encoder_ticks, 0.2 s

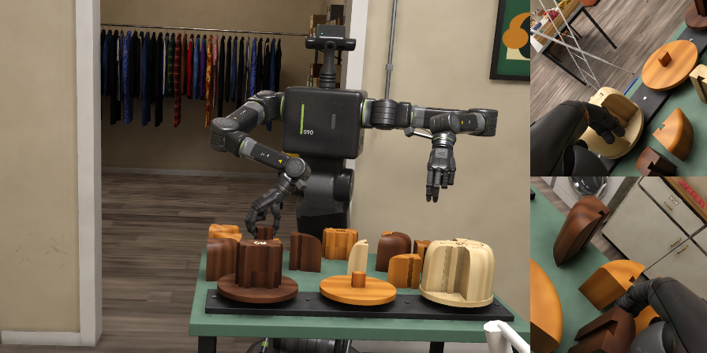R joints 76 12 -101 87 52 -104 138, 471 -70 93, 0 0 -100, 51 -86 0, 44, tips 15 17 124, 24 76 126, 6 76 125, -10 40 64, -21 39 58. L joints 103 89 -101 116 71 -59 32, 420 421 260, 0 1 -100, -100 -1 0, 61, tips 16 -9 124, 24 -85 126, 6 -85 125, -10 -40 66, -22 -39 60. Torso joints 386. Base. Camera 2156 433 623, -94 -28 -20, -30 95 5
2914,2185,901,3041,2637,870,3614,44,15,17,124,24,76,126,6,76,125,-10,40,64,-21,39,58,3215,3061,898,3368,2861,1377,2416,61,16,-9,124,24,-85,126,6,-85,125,-10,-40,66,-22,-39,60,386,0,0,2048

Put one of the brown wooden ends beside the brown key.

2914,2186,901,3041,2637,870,3614,29,19,61,109,22,53,120,5,53,117,-10,40,61,-20,39,55,3215,3061,898,3368,2861,1377,2416,61,16,-9,125,24,-85,126,6,-85,125,-10,-40,66,-21,-39,59,386,0,0,2048
